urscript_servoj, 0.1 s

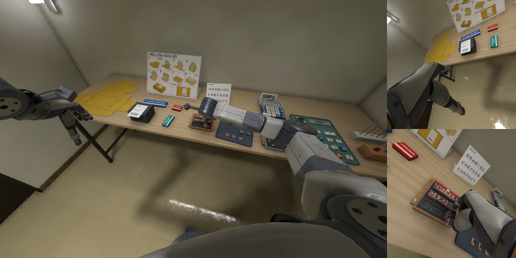R joints 61 40 -69 94 -148 87 -99, 630 -237 45, 0 0 -100, 86 -52 0, 5, tips 16 33 124, 17 60 126, 6 45 63, -10 42 56, -22 42 51. L joints 65 57 -42 121 61 -97 49, 518 260 257, 0 0 -100, -100 0 0, 96, tips 15 12 123, 21 -106 124, 4 -106 125, -13 -107 122, -28 -104 102. Torso joints 641. Base. Camera 127 -21 573, 66 -18 -73, -26 -96 0
servoj([1.0635, 0.6909, -1.2126, 1.6366, -2.5881, 1.5110, -1.7271]) # right
rq_move(242) # right
set_thumb([0.016, 0.033, 0.124]) # right
set_index([0.017, 0.060, 0.126]) # right
set_middle([0.006, 0.045, 0.063]) # right
set_ring([-0.010, 0.042, 0.056]) # right
set_little([-0.022, 0.042, 0.051]) # right
servoj([1.1359, 0.9962, -0.7291, 2.1186, 1.0616, -1.6995, 0.8518]) # left
rq_move(0) # left
set_thumb([0.015, 0.012, 0.123]) # left
set_index([0.021, -0.106, 0.124]) # left
set_middle([0.004, -0.106, 0.125]) # left
set_ring([-0.013, -0.107, 0.122]) # left
set_little([-0.028, -0.104, 0.102]) # left
set_torso([0.641])
set_base([0.000, 0.000, 0.0000])

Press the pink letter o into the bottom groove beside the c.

servoj([1.0617, 0.6888, -1.2143, 1.6329, -2.5914, 1.5106, -1.7233]) # right
rq_move(255) # right
set_thumb([0.019, 0.050, 0.119]) # right
set_index([0.019, 0.043, 0.120]) # right
set_ring([-0.011, 0.042, 0.056]) # right
set_little([-0.021, 0.042, 0.051]) # right
